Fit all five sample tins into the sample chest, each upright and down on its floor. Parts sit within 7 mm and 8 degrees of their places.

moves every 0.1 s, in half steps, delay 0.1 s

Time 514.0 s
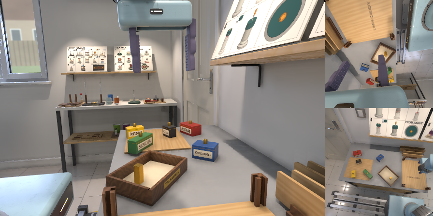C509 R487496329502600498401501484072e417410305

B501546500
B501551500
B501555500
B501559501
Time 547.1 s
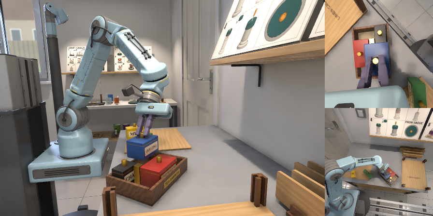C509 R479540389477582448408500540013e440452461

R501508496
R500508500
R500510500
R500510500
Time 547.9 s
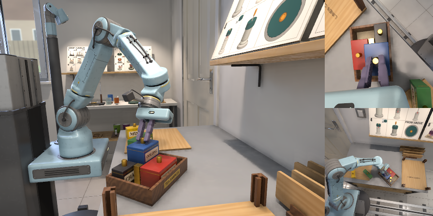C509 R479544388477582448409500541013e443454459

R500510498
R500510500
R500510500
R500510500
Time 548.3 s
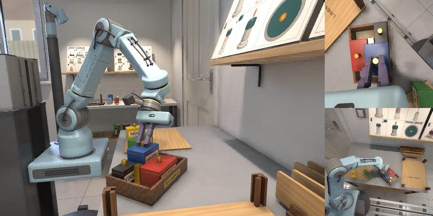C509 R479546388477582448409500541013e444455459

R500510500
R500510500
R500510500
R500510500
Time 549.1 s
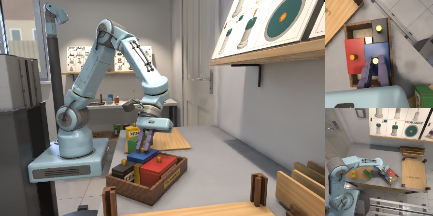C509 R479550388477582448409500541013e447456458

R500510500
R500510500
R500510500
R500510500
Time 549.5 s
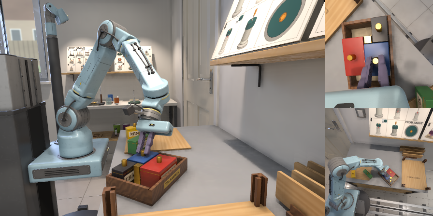C509 R479553388477582448409500541013e448457458

hold
R500500500
hold
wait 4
R498500500500500500514
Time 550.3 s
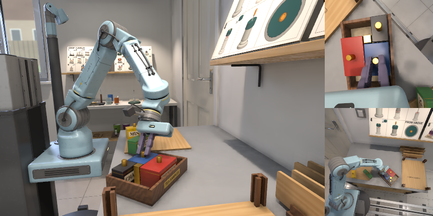C509 R479553388477582448409500541013e449458458

R496500501500500500517
hold
R498494500500500500508
R495474505
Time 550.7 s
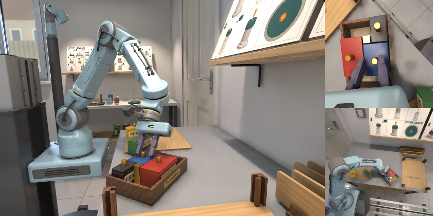C509 R479553388477582448409500541032e448457458

R494456509500502500500
R492458522500514500500
R491474535502526500500
R492488540502534498500
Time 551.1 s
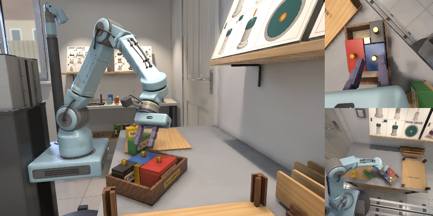C509 R477546390475582449410500544034e444454460

R491496537502536498500
R491500537502538500500
R491500535502538500500
R493500536502538500500
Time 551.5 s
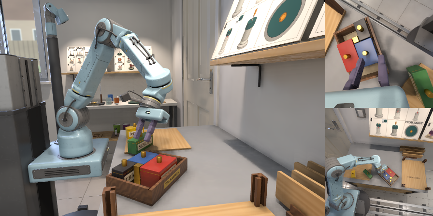C509 R475545399463583458425501566034e444454463

R493500536502538500500
R491500537502538498500
R491502537502538498500
R494500538502538498500
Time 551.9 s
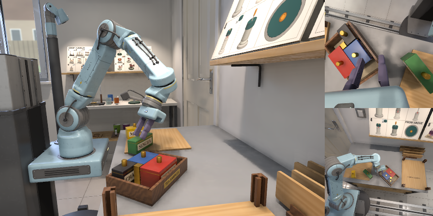C509 R473545407454584471447501585034e446455464

R494500538502538498500
R493500536502538498500
R493502536502538498500
R495502536502538498500
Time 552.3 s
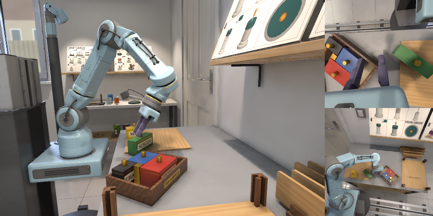C509 R472545415449585486474501596034e447455465

R493500536502538498500
R495500536502538498500
R496500538502538498500
R496500538500538498500
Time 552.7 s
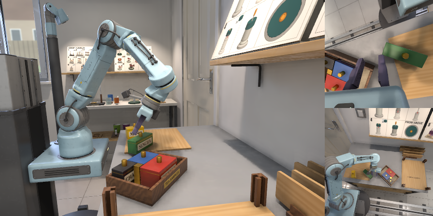C509 R471545423449586501502500600034e446455466

R495500536500536498500
R495500536500538498500
R495500536500538498500
R496500538500538498500
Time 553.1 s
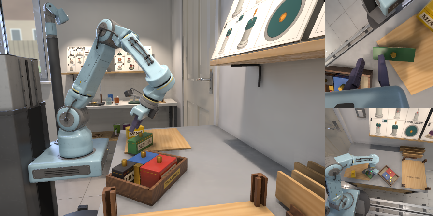C509 R469545432453587516534501594034e443453467

R497500535500538498500
R497500535500538498500
R497500535499538496500
R495500536499538496500
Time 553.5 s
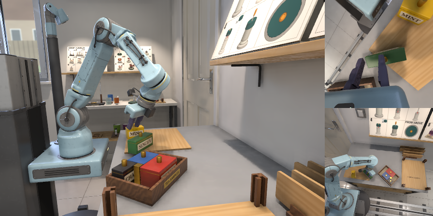C509 R469545439459587527556501583034e441452468

R497500535500538498500
R499500535500538498500
R497500535500536498500
R497500533500536498500
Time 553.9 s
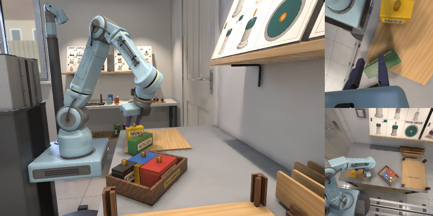C509 R468545447471588536578500563034e436449470

R499500533498538498500
R497500533498538498500
R497500533498536498500e471488516
R499500533498536500500
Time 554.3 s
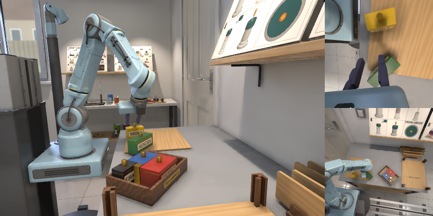C509 R467545454483589542592500539034e429446472

R499500535500538500500
R497498533500538498500
R497498533498538498500
R499500533498538498500
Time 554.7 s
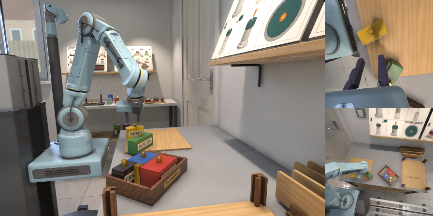C509 R467545461495590544599500511034e422444475

R499502533498538500500
R498502531498538500500
R498502531498536500500
R495508534500530500500
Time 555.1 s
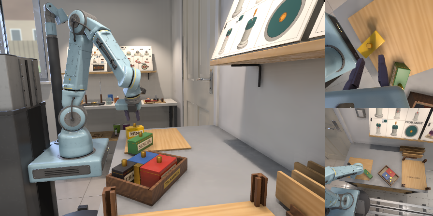C509 R466546469509591541598500479034e410441474

R495514534500522498500
R496512521498512500500
hold
R502500500500500500500
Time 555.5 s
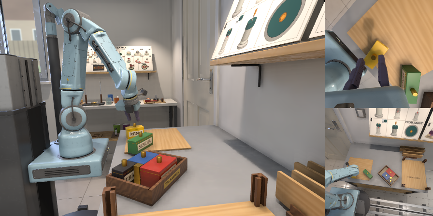C509 R465548475514591539594500466034e407441474

hold
R500500500
hold
R500506502
R501514504
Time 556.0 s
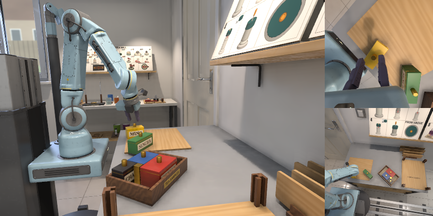C509 R465548475514591539594500466034e407441474

R499520504
R496524503500500500495
R494522501
R492514502500500500486
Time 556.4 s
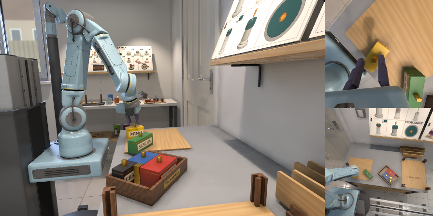C509 R465552476514591539594500466033e412441476

R492508502
R495504503500500500484
hold
hold
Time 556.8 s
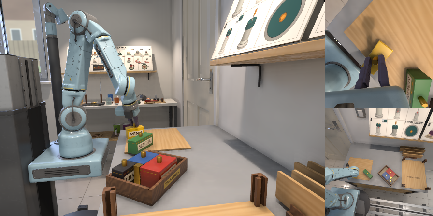C509 R464554476514591539594500466014e413442476

R498500500
hold
hold
hold
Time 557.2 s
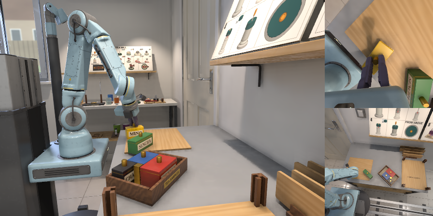C509 R463554476514591539594500466013e413441476

R502472498
R503444493500504500500
R504426473502512500500
R510424449502520500500
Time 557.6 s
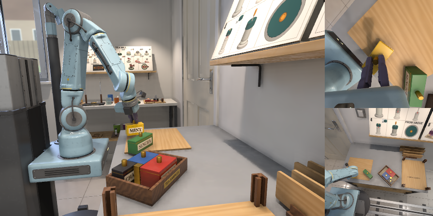C509 R464546475515591539593500464013e401440471

R513442424500524500500
R517464405498524500500
R519484396500524500500
R518494390500524500500
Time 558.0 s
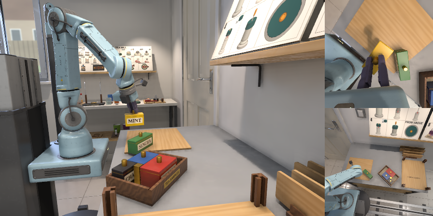C509 R466536460520591536587500451013e397440468

R518500392498524500500
R518502390498524500500
R518502390500524500500
R518500392500524500500
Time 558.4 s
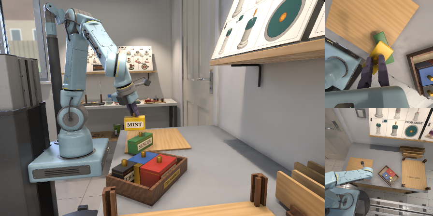C509 R471535434527591531575500434013e418443470

R518500392498524498500e587530476
R517500394498524498500
R518502392500524500500
R518502390500524500500
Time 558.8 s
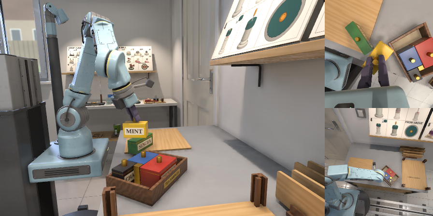C509 R475535413532591526564500423013e432448465

R518500392500524500500
R519500394500526500500
R517500394498524498500
R519502394498524498500
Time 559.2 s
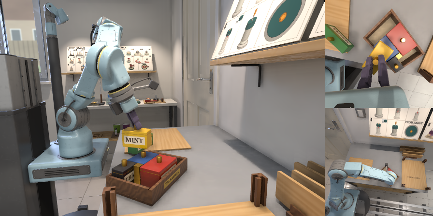C509 R479535390536591521548501412013e445457452

R518504398500524498500
R517508407500522500500
R510520432500514500500
R508528460
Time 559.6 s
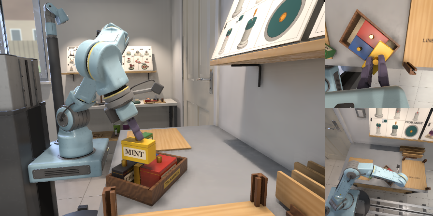C509 R483536367539591514533501405013e452467438

R505518485498502498500
hold
hold
hold
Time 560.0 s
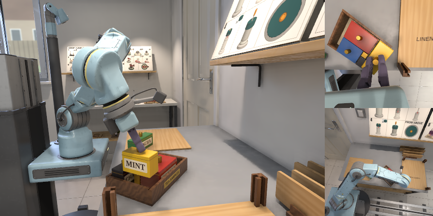C509 R484540362540591512530500405013e454471433

R500500500
R498504502496500501500
R499508504494500501500
R501508504
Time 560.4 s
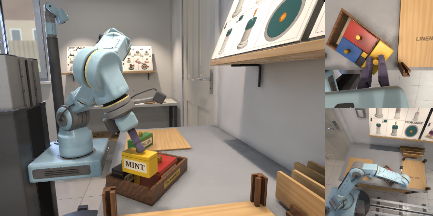C509 R484540362539591510530498405013e455471434

R500508500498500500500
R498510500
R498512500
R498512502
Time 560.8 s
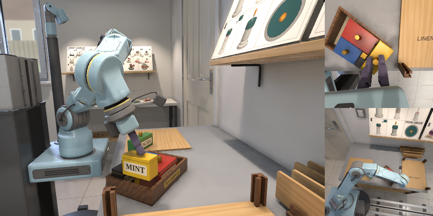C509 R484542363539592509530497405013e455471435

R501510504
R501508504
R499510504
R498510502
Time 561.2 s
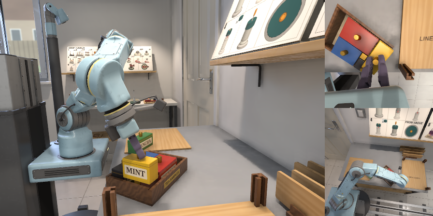C509 R484545363539592509530497405013e456472435

R498510502
R500510500
R500510500
R500510498e510510500
